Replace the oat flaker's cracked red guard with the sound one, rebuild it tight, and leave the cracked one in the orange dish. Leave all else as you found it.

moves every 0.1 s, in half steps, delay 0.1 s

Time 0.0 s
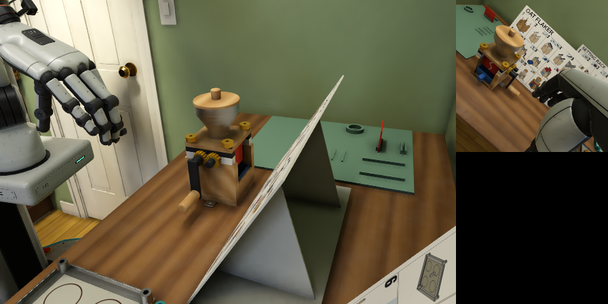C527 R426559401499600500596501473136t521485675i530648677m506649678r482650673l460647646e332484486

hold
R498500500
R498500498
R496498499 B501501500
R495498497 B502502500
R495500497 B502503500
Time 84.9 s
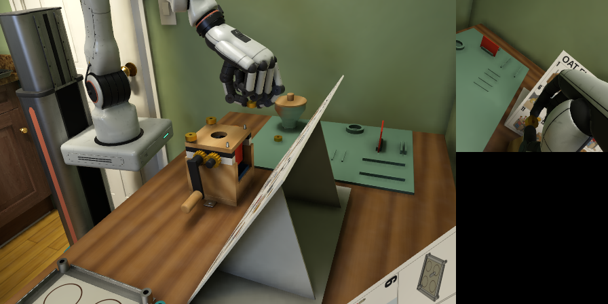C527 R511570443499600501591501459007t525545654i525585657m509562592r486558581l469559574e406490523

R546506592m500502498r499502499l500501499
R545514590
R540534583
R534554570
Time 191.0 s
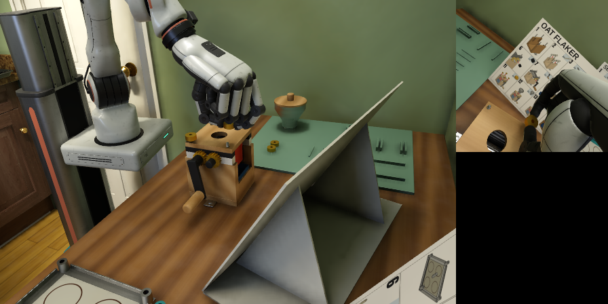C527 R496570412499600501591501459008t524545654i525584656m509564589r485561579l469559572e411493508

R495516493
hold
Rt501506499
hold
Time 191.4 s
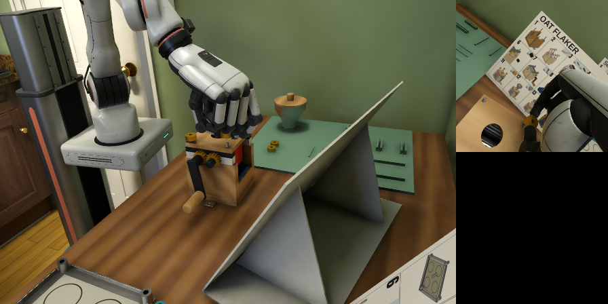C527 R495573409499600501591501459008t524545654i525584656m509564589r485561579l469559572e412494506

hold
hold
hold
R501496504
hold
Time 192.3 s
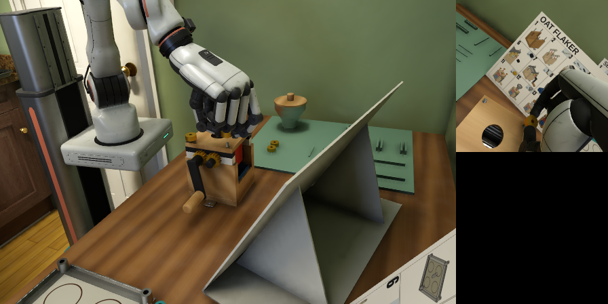C527 R495573410499600501591501459008t525545655i525584656m509564589r485561579l469559572e412494506

R500514500
R500508502
R498506502
R498506502
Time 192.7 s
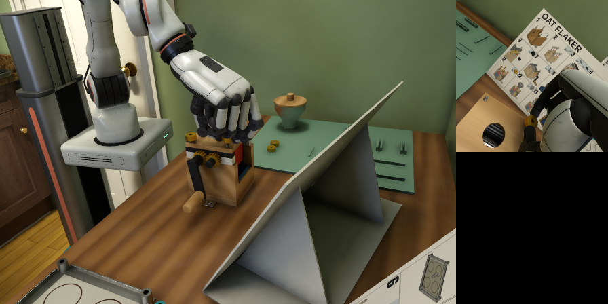C527 R496576410499600501591501459008t525545655i525584656m509564589r485561579l469559572e412494506

hold
hold
hold
R498502500
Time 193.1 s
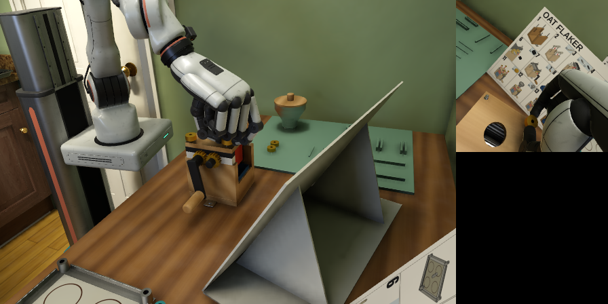C527 R495577410499600501591501459008t525545655i525584656m509564589r485561579l469559572e412494506

R498504500
hold
hold
R500498502
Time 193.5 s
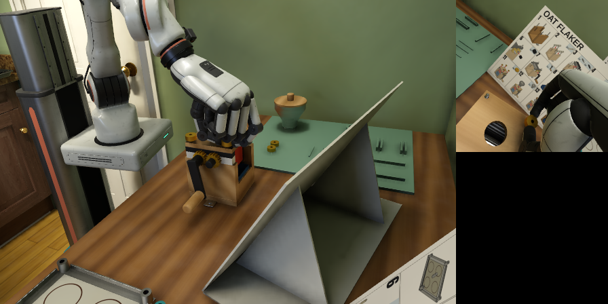C527 R495578410499600501591501459008t525545655i525584656m509564589r485561579l469559572e412494505

hold
Rt501505498i501496498
Rt500502499i500499499
Rt500499500i500501500
Rt500499500i500501500
Rt500498500i500502500
Rt500498500i500502500
Rt500494500i499507500m500499503r500499502l500499502
Rt500493500i499508500m500499508l500500504
Rt500496500i499507500m500499508r500497508l501497507
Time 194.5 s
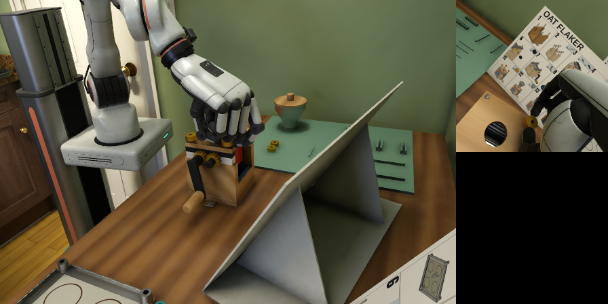C527 R495578410499600501591501459014t524541655i525588657m509564589r485561580l469559573e412494505

Rt499500500m500500509r500498505l501499504
Rm499500508r501496506l501498507
Rm499499507r501498505l501499505
R498494500m500499505l501498504
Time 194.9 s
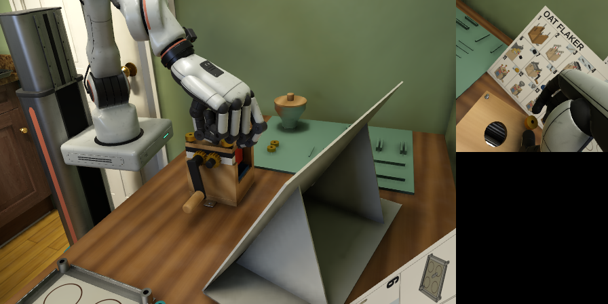C527 R495578410499600501591501459020t524537655i524595657m509563600r486557587l469557579e413494505

R498476502r500500503l501500502
R501458506r500501502l501500501
R512458527r499501502
R523468551r499501502
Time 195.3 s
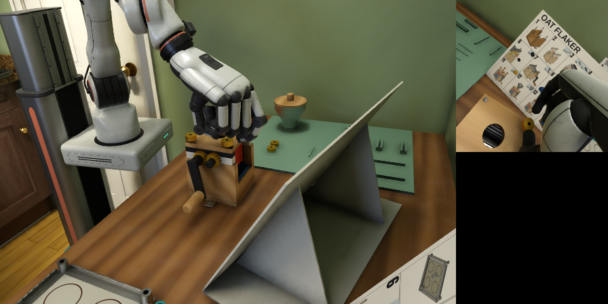C527 R496574410499600501591501459020t524538655i524596657m509562605r486556592l470556584e412494506

R535482576
R543492591
R546498596500498500500
R546498598
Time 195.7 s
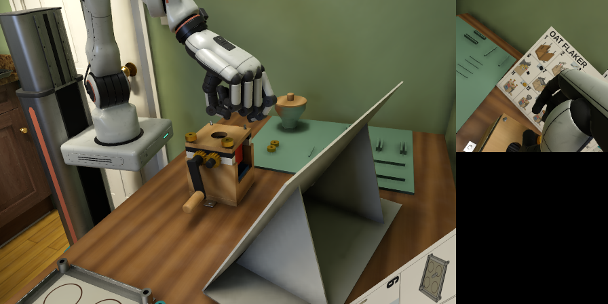C527 R503569425499600500591501458020t524538655i524596657m509562605r486557593l470556584e410491515

R546498598
R548500598
R546506598
R544518595
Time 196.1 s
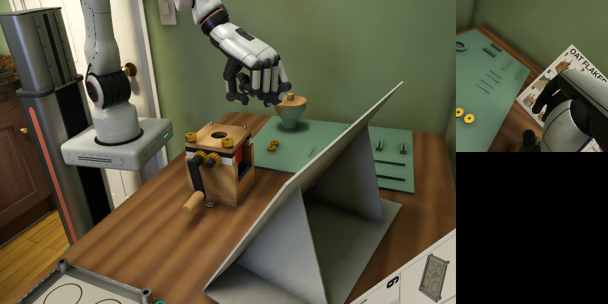C527 R513570446499600500591501459020t524538655i524596657m509562605r486557593l470556584e406490523

R540540581
R532566566
R520586544
R509598523
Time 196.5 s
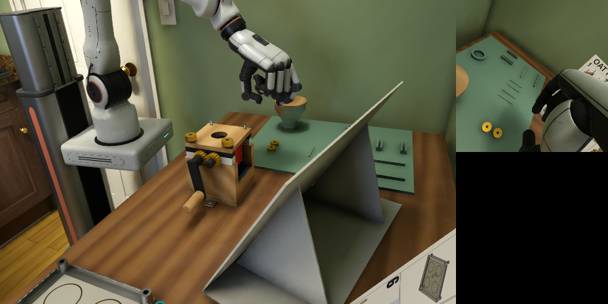C527 R522578463498600500591501459020t524538655i524596657m509562605r486557593l470556584e406489526

R501594506
R498582500
R496566499
R496548499
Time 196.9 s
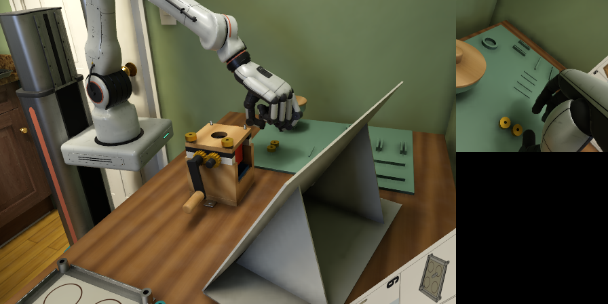C527 R524598467498600500591502459020t524538655i524596657m509562605r486557593l470556584e412490523

R498524498
hold
hold
hold
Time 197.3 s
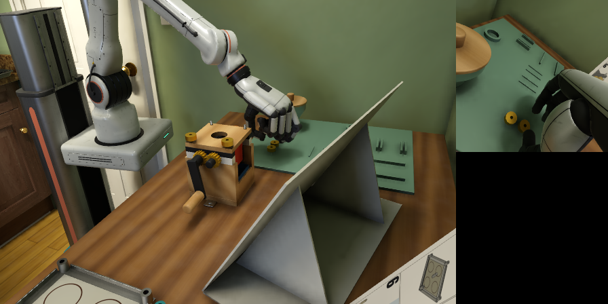C527 R524605467499600500591501459020t524538655i524596657m509562605r486557593l470556584e414491521

R498500500
R498502500
R498510500
R498518500
R500524500
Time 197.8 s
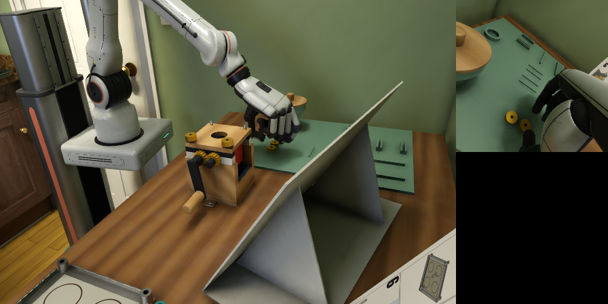C527 R524606467499600500591501459020t524538655i524596657m509562605r486557593l470556584e415491521

R500522500
R498520500
R498518500
hold
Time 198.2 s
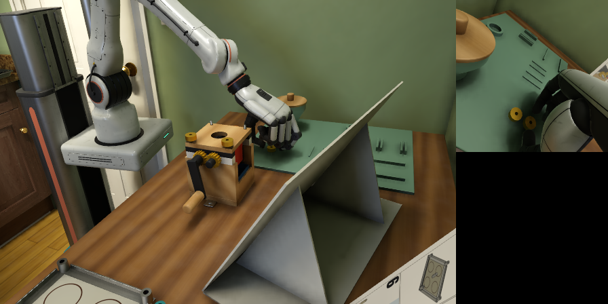C527 R524611467499600500591501459020t524538655i524596657m509562605r486557593l470556584e417492520

hold
R498500500
hold
Rt501503500i500497500
Rt501505499i501495500
